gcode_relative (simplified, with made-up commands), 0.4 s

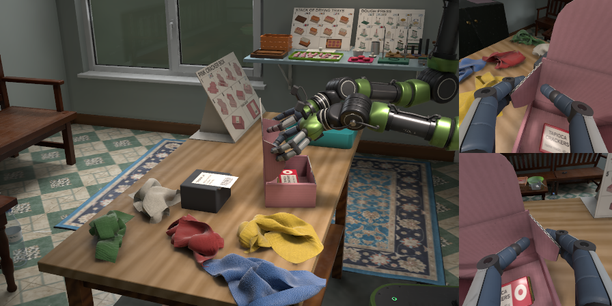R 588 -61 953, 85 -19 -50, -22 -98 0, 26, tips 0 -18 145, 12 21 147, -12 30 147. L 583 128 954, 84 23 -50, 26 -97 0, 26, tips 0 17 145, 12 -22 147, -12 -31 147. Base. Camera 618 1442 1466, 7 -93 -37, -100 -6 -2

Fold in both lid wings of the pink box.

T1 G91 G1 X-1.0 Y6.0 Z3.5 A0.3 B0.3 C3.5 S19.8
T1 M100 (thumb) 0.0 6.2 0.0
T1 M100 (index) 0.0 1.2 0.3
T1 M100 (middle) 0.0 1.2 -0.7
T2 G91 G1 X-0.3 Y-6.3 Z2.8 A-0.2 B-0.2 C-3.7 S18.0
T2 M100 (thumb) 0.0 -5.9 0.0
T2 M100 (index) 0.0 -1.0 0.1
